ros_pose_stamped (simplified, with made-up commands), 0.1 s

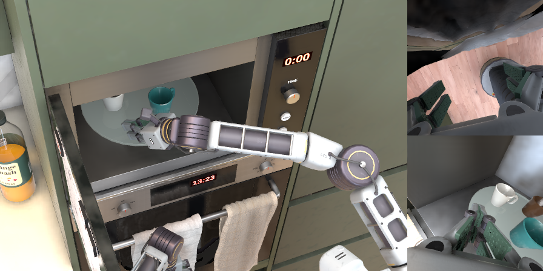R 683 268 1438, 69 46 -56, 55 -84 -1, 0. L 450 257 993, 0 0 -100, 0 -100 0, 112. Camera -393 569 2807, 57 -27 -78, -37 -93 5
right_pose: {position: {x: 0.6825, y: 0.2679, z: 1.4380}, orientation: {x: -0.848, y: -0.252, z: -0.447, w: 0.137}}
right_gripper: {position: 0.0000}
left_pose: {position: {x: 0.4499, y: 0.2568, z: 0.9925}, orientation: {x: 1.000, y: 0.000, z: -0.001, w: 0.001}}
left_gripper: {position: 0.1120}

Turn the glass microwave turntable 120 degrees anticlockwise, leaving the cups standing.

right_pose: {position: {x: 0.7168, y: 0.2891, z: 1.4270}, orientation: {x: -0.844, y: -0.256, z: -0.451, w: 0.138}}
right_gripper: {position: 0.0001}
left_pose: {position: {x: 0.4501, y: 0.2575, z: 0.9924}, orientation: {x: 1.000, y: 0.000, z: -0.001, w: 0.001}}
